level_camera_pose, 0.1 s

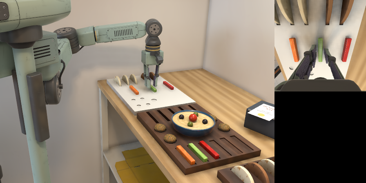R 71 469 1253, 0 100 0, 93 0 37, 24. Base. Camera 517, 1 38 93, 100 -2 0
R518617563500600500593500537024 B500500500

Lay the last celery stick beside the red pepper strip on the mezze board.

R518619563
